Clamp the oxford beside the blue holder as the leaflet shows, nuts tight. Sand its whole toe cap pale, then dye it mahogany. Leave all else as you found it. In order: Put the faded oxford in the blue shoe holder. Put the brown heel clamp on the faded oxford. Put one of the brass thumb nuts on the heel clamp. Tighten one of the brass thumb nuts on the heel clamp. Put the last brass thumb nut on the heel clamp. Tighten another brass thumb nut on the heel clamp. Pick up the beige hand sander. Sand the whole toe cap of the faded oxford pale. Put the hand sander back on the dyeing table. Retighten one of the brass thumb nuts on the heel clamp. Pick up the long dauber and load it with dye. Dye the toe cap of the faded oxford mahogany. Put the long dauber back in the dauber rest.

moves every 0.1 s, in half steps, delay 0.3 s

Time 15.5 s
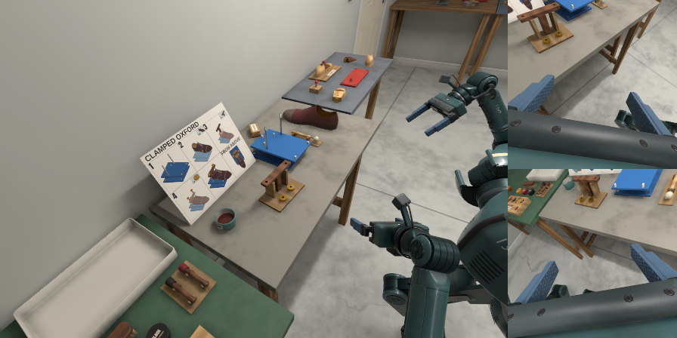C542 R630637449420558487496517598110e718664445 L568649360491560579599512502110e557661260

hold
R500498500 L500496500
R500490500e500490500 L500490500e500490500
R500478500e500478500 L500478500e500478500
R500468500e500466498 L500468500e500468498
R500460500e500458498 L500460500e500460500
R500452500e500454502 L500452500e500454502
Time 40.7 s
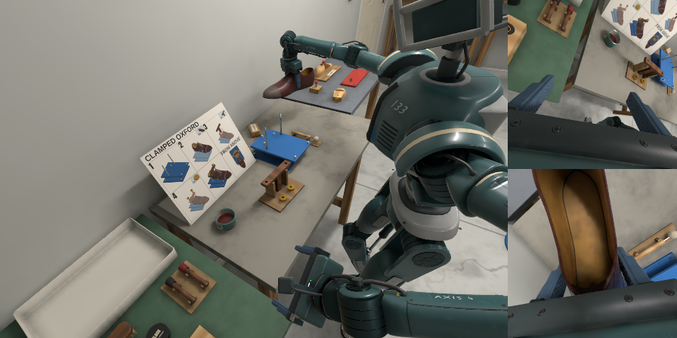C542 R539641570511599504557497418068e598603535 L508640322457569559548463579110e599573275

R493398477497458504500e504426499
R491418450497456504500e514436500
R485442421497454506500e520458501
R480468400497454504500e516482500
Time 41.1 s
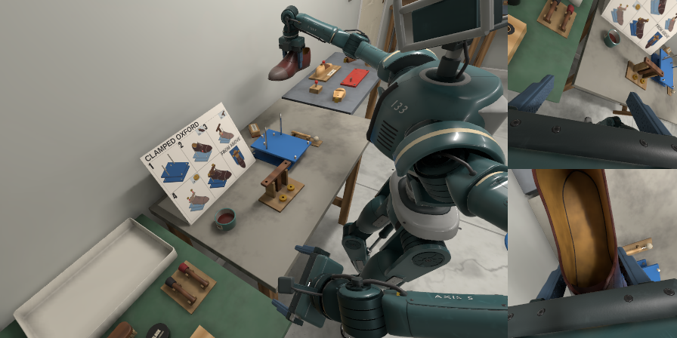C542 R538620569508600505577497436068e596595536 L508640322458569558548463579110e599573275

R477486390499456504500e508494501
R476496385499460504500
R476498385499462504500
R476500385500460502500
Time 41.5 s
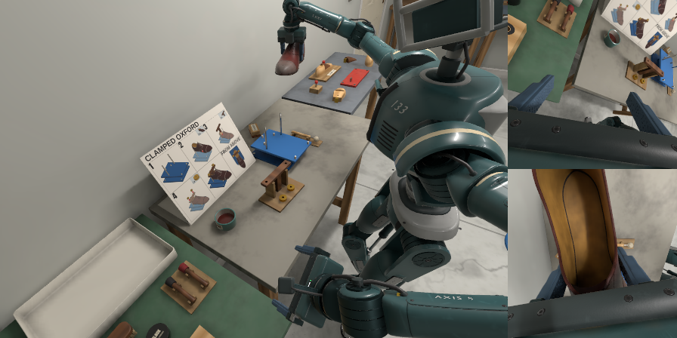C542 R535610552503600506594499466068e600585536 L508640322457569559548463579110e599573275

R474500385500460502500
R474498385499460504500e469480490
R476500385501460504500e465474487
R477510390502458502500e460484486
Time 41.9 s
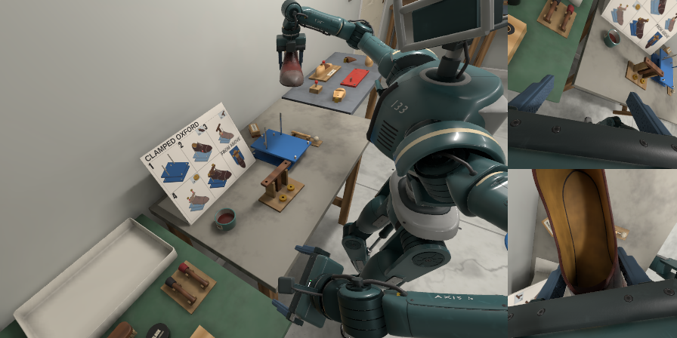C542 R529610524499600508600501500068e596585535 L508640322457569559548463579110e599573275

R477526394502454502500
R481556417504450503500
R487584446504450503500
R494604471504452503500
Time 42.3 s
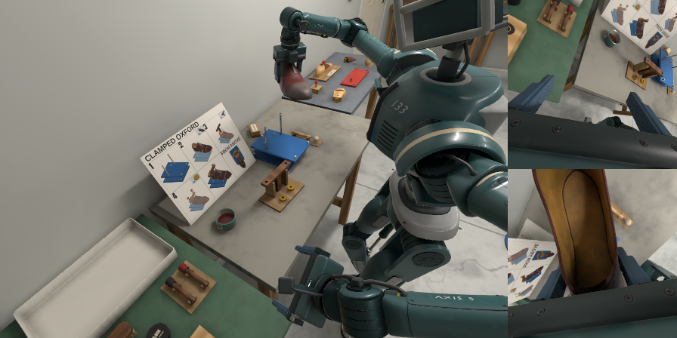C542 R525611503495599509596503528068e591581533 L508640322457569559548463579110e599573275

R497610490504458503500
R498612498504460501500
R498608500504462501500
R498596500504468501500
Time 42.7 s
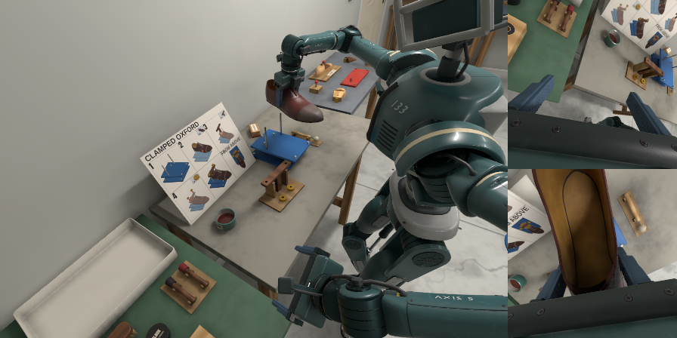C542 R522634493489599510577502563068e587589532 L508640322458569559548463579110e599573275

R500582500502476502500
R500558500502486500500
R500534500
R500514498
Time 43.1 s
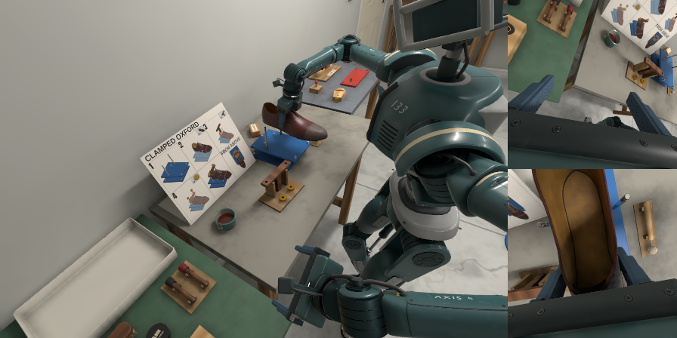C542 R522653493486598510561500579068e588596533 L508640322457569559548463579110e599573275

hold
R502498500
hold
R500500500
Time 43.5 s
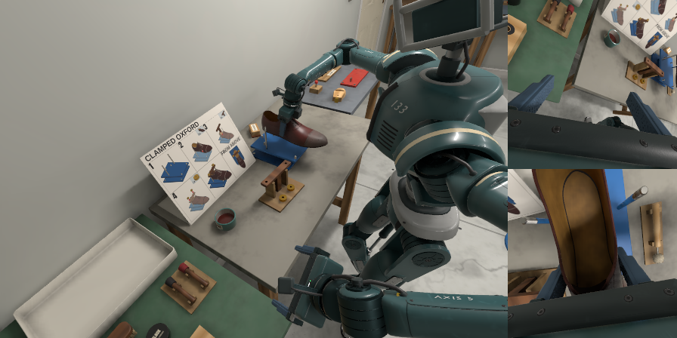C542 R522660492486598511558500582068e588599533 L508640322457569559548463579110e599573275

R498514502500502502500
R494532503501504506500
R495542503501504506500
R498542502
R500536500
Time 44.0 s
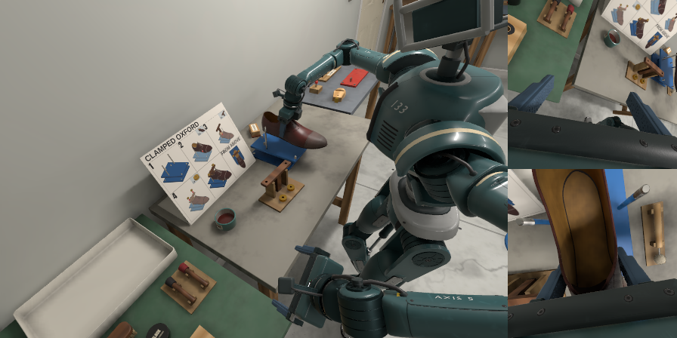C542 R521664493483598511559501581068e588600533 L508640322457569559548463579110e599573275

R500526500
R500518500
R500514500
R500508500
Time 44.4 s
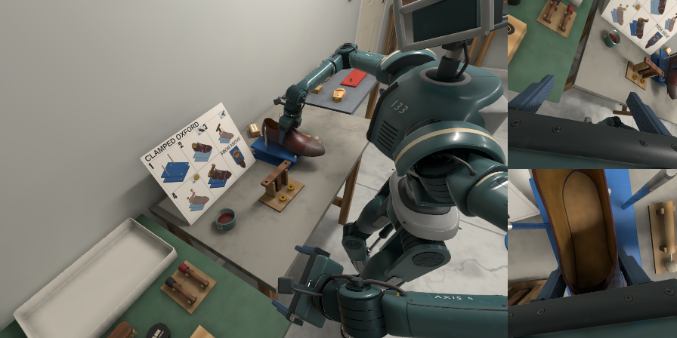C542 R521672493482598512560501580068e588603533 L508640322457569559548463579110e599573275

R500504500500500502532
hold
hold
hold
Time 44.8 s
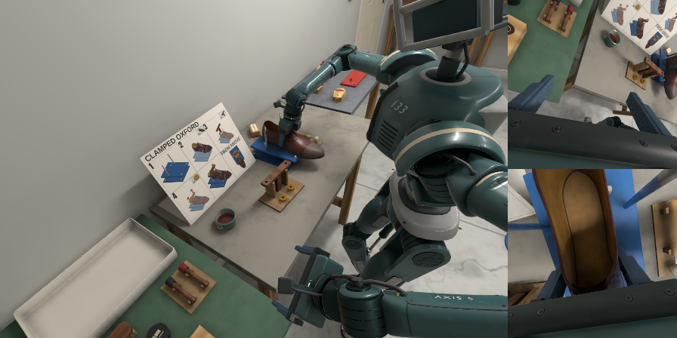C542 R520675493482598512560502580070e588604532 L508640322457569559548463579110e599573275

hold
hold
hold
hold
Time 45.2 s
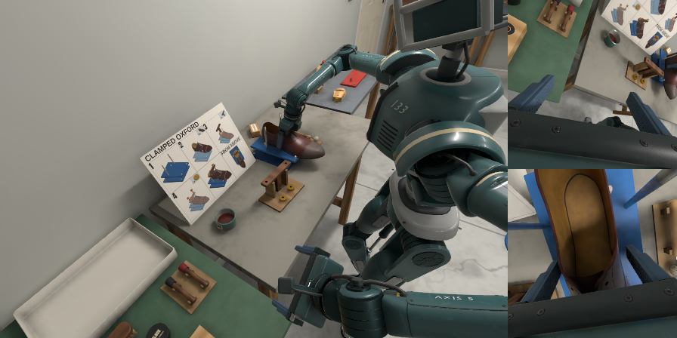C542 R520675493481598512560502580100e588604532 L508640322457569559548463579110e599573275

R500482500
R500462500e500478502
R500440500
R502426498
R499418496500496498500
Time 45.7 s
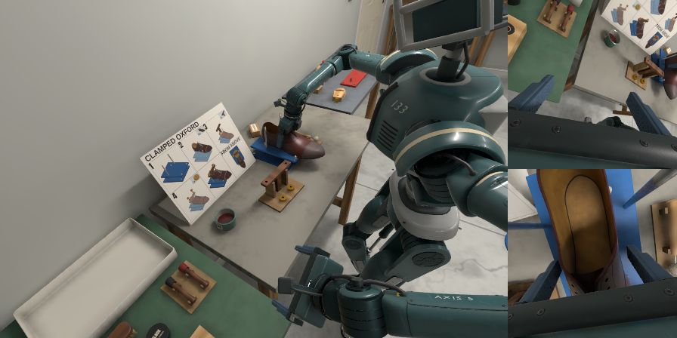C542 R521672493481598512560502580100e588604533 L508640322457569559548463579110e599573275

R496422487500490498488
R492450471500478500500
R486482454498464502475
R482500439498452502500
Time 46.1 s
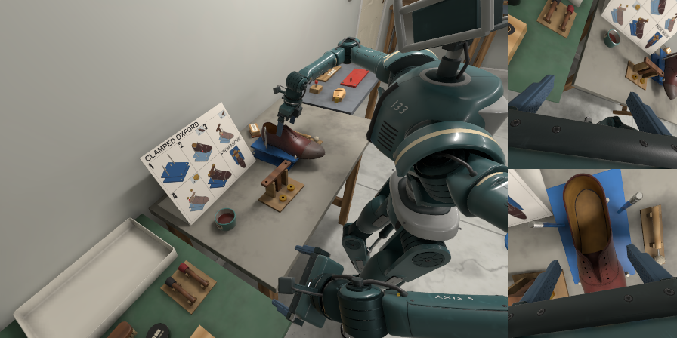C542 R520656493481598511558502581100e589598533 L508640322457569559548463579110e599573275

R480506427498442500476
R478510414498432502500
R473510403497424504487e447502474
R472510399497422506500e442504468
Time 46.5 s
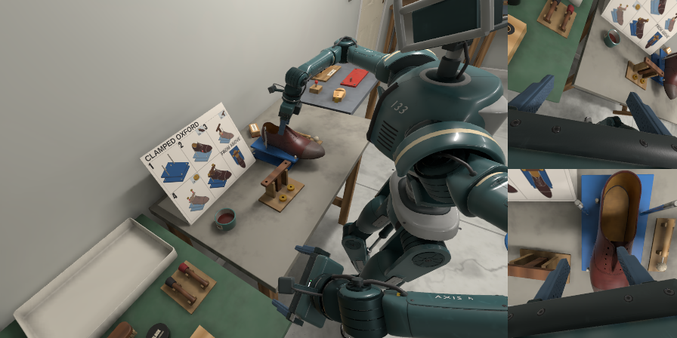C542 R517652482479598504532503595068e584597532 L508640322457569559548463579110e599573275

R473510401499424510500e446508466
R476508412498430512500e454512467
R479506420498436512500e460510470
R483506435498448512500e467510473
